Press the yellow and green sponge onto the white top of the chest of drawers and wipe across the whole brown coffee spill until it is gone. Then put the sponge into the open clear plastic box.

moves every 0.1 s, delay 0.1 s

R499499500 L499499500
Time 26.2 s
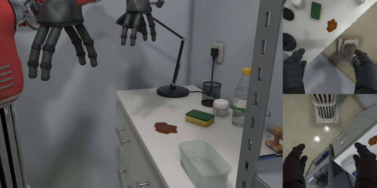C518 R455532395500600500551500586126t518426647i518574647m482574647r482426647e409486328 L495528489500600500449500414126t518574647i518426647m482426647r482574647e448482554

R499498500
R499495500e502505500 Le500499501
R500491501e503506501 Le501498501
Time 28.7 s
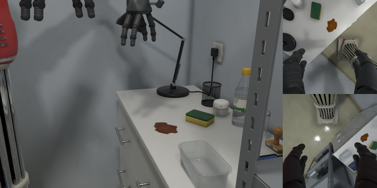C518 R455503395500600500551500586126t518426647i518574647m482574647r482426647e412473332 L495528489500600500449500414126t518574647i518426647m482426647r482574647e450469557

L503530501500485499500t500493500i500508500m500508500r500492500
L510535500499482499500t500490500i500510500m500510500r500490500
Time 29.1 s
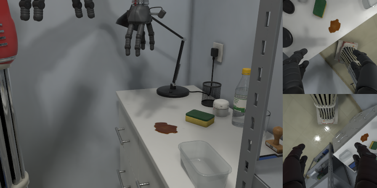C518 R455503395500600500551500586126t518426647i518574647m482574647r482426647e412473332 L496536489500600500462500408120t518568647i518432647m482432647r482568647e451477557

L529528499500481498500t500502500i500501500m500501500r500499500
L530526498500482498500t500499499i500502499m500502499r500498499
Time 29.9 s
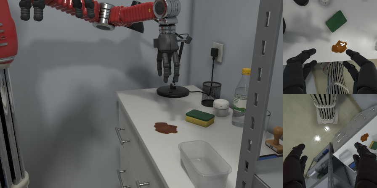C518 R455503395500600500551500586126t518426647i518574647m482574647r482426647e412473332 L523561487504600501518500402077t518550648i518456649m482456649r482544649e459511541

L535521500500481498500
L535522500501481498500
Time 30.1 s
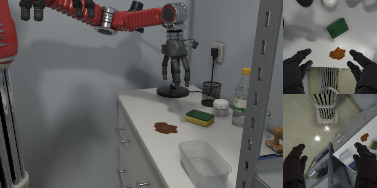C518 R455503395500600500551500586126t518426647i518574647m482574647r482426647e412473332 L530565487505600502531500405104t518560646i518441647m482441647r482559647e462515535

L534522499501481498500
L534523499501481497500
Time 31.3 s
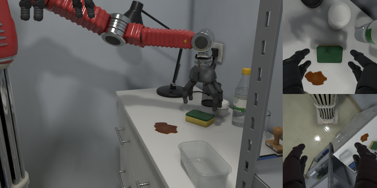C518 R455503395500600500551500586126t518426647i518574647m482574647r482426647e412473332 L555586486507599508573500432107t518561646i518439647m482439647r482561647e473520508

L499497501
hold
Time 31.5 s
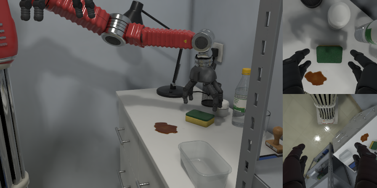C518 R455503395500600500551500586126t518426647i518574647m482574647r482426647e412473332 L555586486507599508573500432107t518561646i518439647m482439647r482561647e473521508

hold
hold
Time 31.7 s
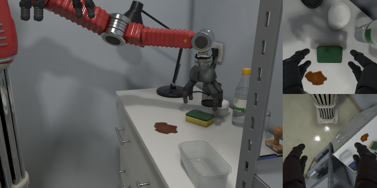C518 R455503395500600500551500586126t518426647i518574647m482574647r482426647e412473332 L555586486507599507573500432107t518561646i518439647m482439647r482561647e473520509

L496511498500499500500
L493522496
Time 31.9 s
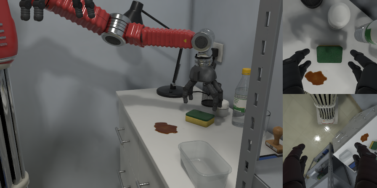C518 R455503395500600500551500586126t518426647i518574647m482574647r482426647e412473332 L555586486507599507573500432107t518561646i518439647m482439647r482561647e473520509

L493525496
L497520498t500496500i500501500m500501500r500498500
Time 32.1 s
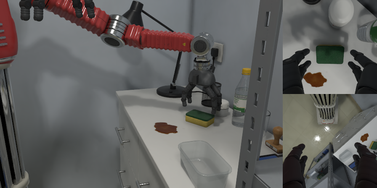C518 R455503395500600500551500586126t518426647i518574647m482574647r482426647e412473332 L553591485507599508574500433107t518561646i518439647m482439647r482561647e473522508

L499516500t500493500i500505500m500505500r500495500
L500512500t500490500i500508500m500508500r500492500
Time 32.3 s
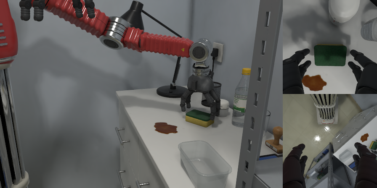C518 R455503395500600500551500586126t518426647i518574647m482574647r482426647e412473332 L553595485507599508574500433106t518561646i518439647m482439647r482561647e472524507

L500505500t500490500i500510500m500511500r500490500
Li500510500m500510500r500495500
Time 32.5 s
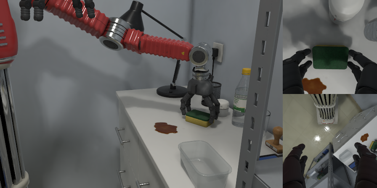C518 R455503395500600500551500586126t518426647i518574647m482574647r482426647e412473332 L553598484507599508574500433096t518555646i518443647m482443647r482557647e472524505

Lt500495500i500505500m500505500r500495500
L499499501i500505500m500505500r500495500
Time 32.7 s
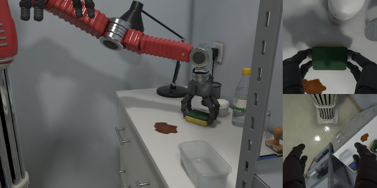C518 R455503395500600500551500586126t518426647i518574647m482574647r482426647e412473332 L553599484507599508574500433089t518551646i518446647m482447647r482553647e472524505

Lt500500501i500504500
Lt500499500r500495500
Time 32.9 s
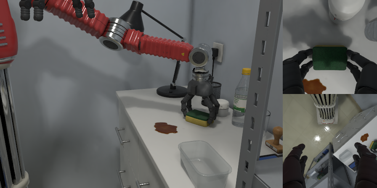C518 R455503395500600500551500586126t518426647i518574647m482574647r482426647e412473332 L553599485507599508574500433085t518549646i518449646m482449647r482552646e472524505

Lt500501500i500502500m500502500r500498500
Lt500496500i500508500m500508500r500492500
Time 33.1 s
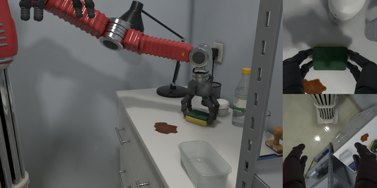C518 R455503395500600500551500586126t518426647i518574647m482574647r482426647e412473332 L553599485507599508574500433085t518551647i518450646m482450646r482551646e472524505

Lt500494500i500511500m500511500r500489500
L498497500t500493500
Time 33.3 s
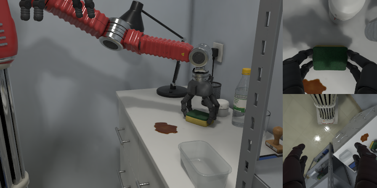C518 R455503395500600500551500586126t518426647i518574647m482574647r482426647e412473332 L553599485507599508574500433085t518551646i518450646m482450646r482550646e472524505

L494485497500502500500t500493500i500510500m500510500r500490500e495503509
L487472494500504500500t500494500m500509500r500491500
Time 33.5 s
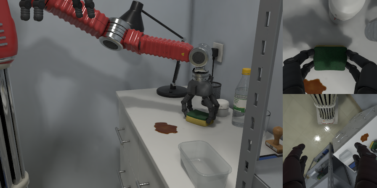C518 R455503395500600500551500586126t518426647i518574647m482574647r482426647e412473332 L553598485507599508574500433077t518548646i518454646m482454646r482546646e472524505

L476473490500506500500m500507500
L466484487500507500500i500505500r500494500
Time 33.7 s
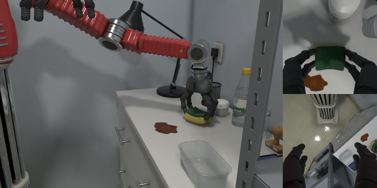C518 R455503395500600500551500586126t518426647i518574647m482574647r482426647e412473332 L551593483507599507572500431072t518545646i518457647m482457647r482544646e470525509

L463498485500506501500t500496500
L468505486500505501500t500497500i500503500m500504500
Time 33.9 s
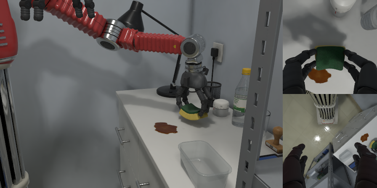C518 R455503395500600500551500586126t518426647i518574647m482574647r482426647e412473332 L544590481508599507569500427070t518544646i518458647m482458647r482543647e467526515

L481506491499504501500m500503500r500496500
Lt500498500i500502500
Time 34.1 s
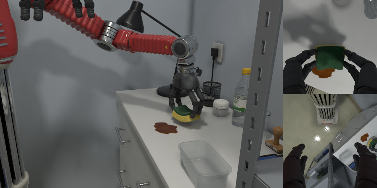C518 R455503395500600500551500586126t518426647i518574647m482574647r482426647e412473332 L537591478508599507566500425069t518544646i518458647m482458647r482543647e464528519

hold
Lt500499500i500502500m500503500r500497500
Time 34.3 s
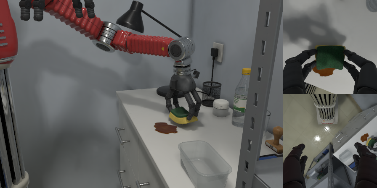C518 R455503395500600500551500586126t518426647i518574647m482574647r482426647e412473332 L535592477508599506564500423070t518544647i518458647m482457647r482544647e463528520

L499500500i500502500
L497508498m500502500
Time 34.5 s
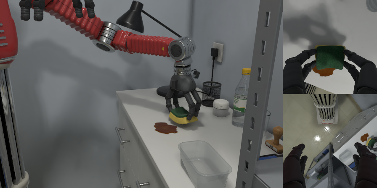C518 R455503395500600500551500586126t518426647i518574647m482574647r482426647e412473332 L536592477508600506564500424070t518544647i518458647m482457647r482544647e463528520

L495518497i500502500
L495520497
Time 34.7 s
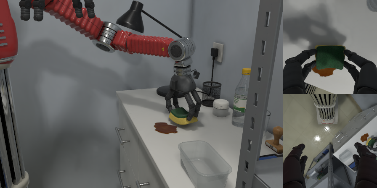C518 R455503395500600500551500586126t518426647i518574647m482574647r482426647e412473332 L535593477508600506565500424071t518544647i518457647m482457647r482544647e463529519

L496515497
L489509491
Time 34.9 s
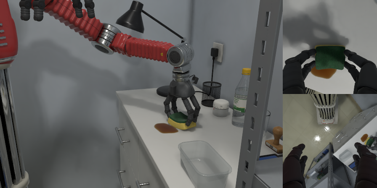C518 R455503395500600500551500586126t518426647i518574647m482574647r482426647e412473332 L534598476507600506564500424073t518545647i518456647m482456647r482545647e462530518

L480504484e491510500
L474502479500500500500
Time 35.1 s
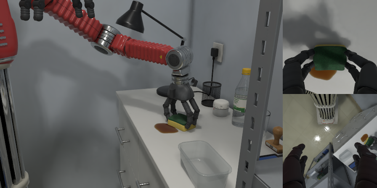C518 R455503395500600500551500586126t518426647i518574647m482574647r482426647e412473332 L533600475508600506565500424074t518545646i518455647m482455647r482545647e462531518

L473501478
L473501478
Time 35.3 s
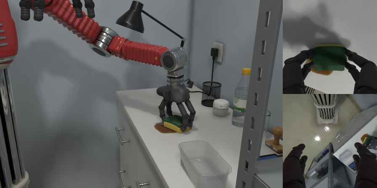C518 R455503395500600500551500586126t518426647i518574647m482574647r482426647e412473332 L528600471508599506565500424075t518546646i518455647m482455647r482545647e460533518

L474501478
L473501478
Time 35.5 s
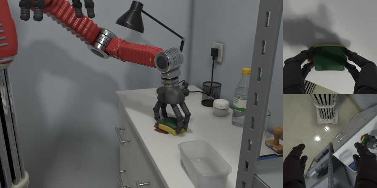C518 R455503395500600500551500586126t518426647i518574647m482574647r482426647e412473332 L523600466508599506565499424075t518546646i518455647m482455647r482545647e458535519

L474500480
L474500495
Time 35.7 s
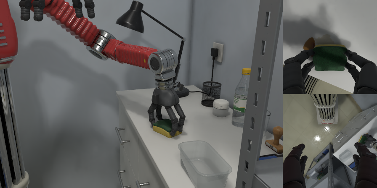C518 R455503395500600500551500586126t518426647i518574647m482574647r482426647e412473332 L518600462508599506565499424075t518546646i518455647m482455647r482545647e457536518

L475501512
L476501524e484497527
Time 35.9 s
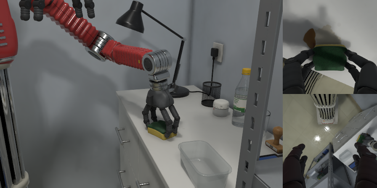C518 R455503395500600500551500586126t518426647i518574647m482574647r482426647e412473332 L513600460508599506565499424075t518546646i518455647m482455647r482545647e456537519

L479501527
L496500527
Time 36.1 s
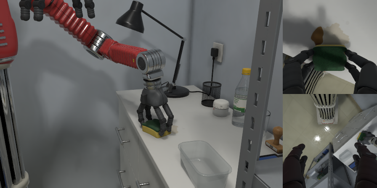C518 R455503395500600500551500586126t518426647i518574647m482574647r482426647e412473332 L508600464508599506565499424075t518546646i518455647m482455647r482546647e453536525

L515500528
L528500528
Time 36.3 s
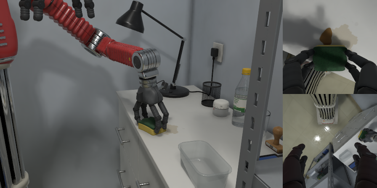C518 R455503395500600500551500586126t518426647i518574647m482574647r482426647e412473332 L506600469508599506565499424075t518546646i518455647m482455647r482546647e451534530

L530500528
L531500529
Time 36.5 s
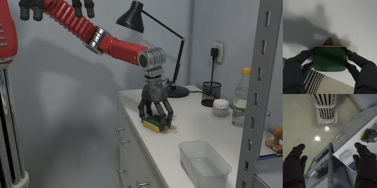C518 R455503395500600500551500586126t518426647i518574647m482574647r482426647e412473332 L512600474508600506565500424075t518546646i518455647m482455647r482546647e452532531

L529500527
L520500519
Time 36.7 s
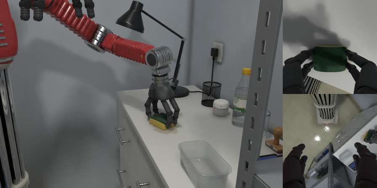C518 R455503395500600500551500586126t518426647i518574647m482574647r482426647e412473332 L518600480507600506565500424075t518546646i518455647m482455647r482546647e453531531

L508500508
hold
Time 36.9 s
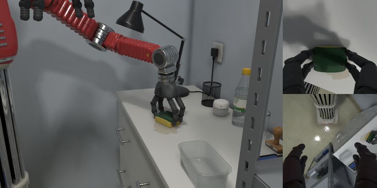C518 R455503395500600500551500586126t518426647i518574647m482574647r482426647e412473332 L523600484507600506565500424075t518546646i518455647m482455647r482546647e455529531

hold
L502484494501501500500
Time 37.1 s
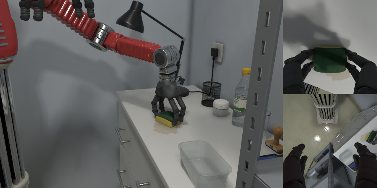C518 R455503395500600500551500586126t518426647i518574647m482574647r482426647e412473332 L523600484507600506565500424075t518546646i518455647m482455647r482546647e455529531

L503468485501503500500e508497494
L505462471500506500500
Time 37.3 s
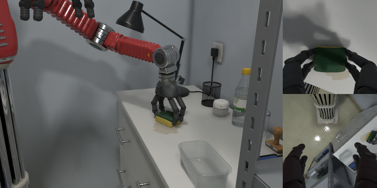C518 R455503395500600500551500586126t518426647i518574647m482574647r482426647e412473332 L523598484507600506564500423075t518546646i518455647m482455647r482546647e455529531

L505469461500507500500
L506474454500508500500
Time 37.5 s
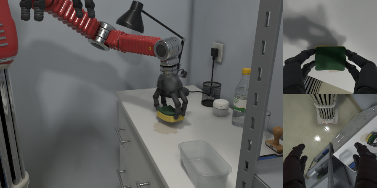C518 R455503395500600500551500586126t518426647i518574647m482574647r482426647e412473332 L524592480508599507563500422074t518545647i518455647m482455647r482545647e458528528

L507479452500508500500
L507483450500508500500
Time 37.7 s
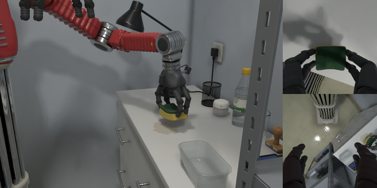C518 R455503395500600500551500586126t518426647i518574647m482574647r482426647e412473332 L526585469508599506557500418073t518545647i518456647m482455647r482545647e462529522

L507486449500508500500
L507489449500508500500
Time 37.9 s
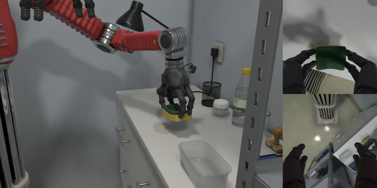C518 R455503395500600500551500586126t518426647i518574647m482574647r482426647e412473332 L527582458508599505552500415073t518545647i518456647m482455647r482545647e465529514

L507491449499508499500
L507492447499508499500
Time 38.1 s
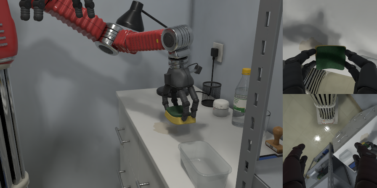C518 R455503395500600500551500586126t518426647i518574647m482574647r482426647e412473332 L529580448508600505547501412073t518545647i518456647m482455647r482545647e469529506

L506493449500508500500e510496453
L507494449500508500500e508494451
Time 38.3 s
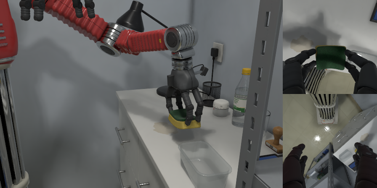C518 R455503395500600500551500586126t518426647i518574647m482574647r482426647e412473332 L530579436509600504542500409073t518545647i518456647m482455647r482545647e472528496

L507496448500508500500
L507497448500508499500
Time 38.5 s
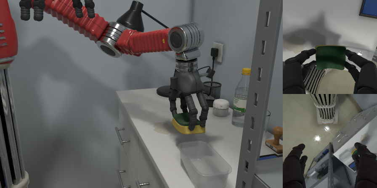C518 R455503395500600500551500586126t518426647i518574647m482574647r482426647e412473332 L532578426509600504536500407073t518545647i518456647m482455647r482545647e473527486

L506498450499508499500
L506498452499508499500
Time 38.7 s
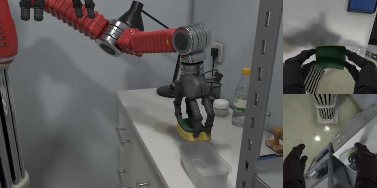C518 R455503395500600500551500586126t518426647i518574647m482574647r482426647e412473332 L533577415509600504531501405073t518545647i518456647m482455647r482545647e475524475

L505498460500506499500
L503498477500503499500
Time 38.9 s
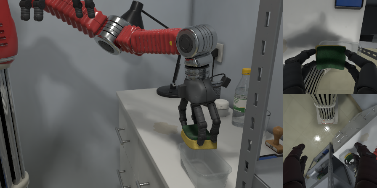C518 R455503395500600500551500586126t518426647i518574647m482574647r482426647e412473332 L535577405509600503525500403073t518545647i518456647m482455647r482545647e475520465

hold
hold
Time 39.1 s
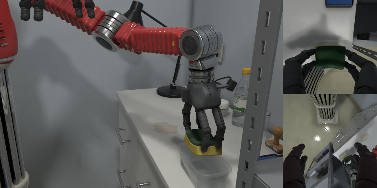C518 R455503395500600500551500586126t518426647i518574647m482574647r482426647e412473332 L535577399510599503523501403073t518545647i518456647m482455647r482545647e475517458

hold
hold
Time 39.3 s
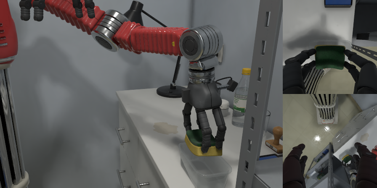C518 R455503395500600500551500586126t518426647i518574647m482574647r482426647e412473332 L535577399510599503523500403073t518545647i518456647m482455647r482545647e475517458

L500512499
L501525499
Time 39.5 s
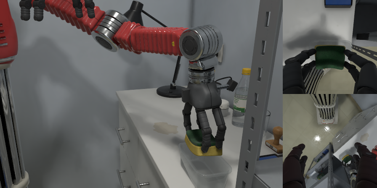C518 R455503395500600500551500586126t518426647i518574647m482574647r482426647e412473332 L535577399510599502523500403073t518545647i518456647m482455647r482545647e475517458

L500532500500499500500
L499528500t500498500i500503500r500496500
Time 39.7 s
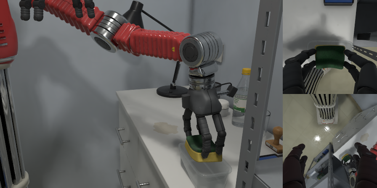C518 R455503395500600500551500586126t518426647i518574647m482574647r482426647e412473332 L536583398510599503523500403073t518545647i518456647m482455647r482545647e474518456

L499525501t500501500i500499500m500501500r500499500
L499519500t500507500i500493500m500493500r500507500
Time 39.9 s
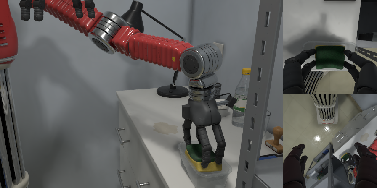C518 R455503395500600500551500586126t518426647i518574647m482574647r482426647e412473332 L536589398510599503524500403073t518545647i518456647m482455647r482545647e472519454

L499510500t500511500i500488500m500489500r500511500
Lt500510500i500490500m500490500r500510500
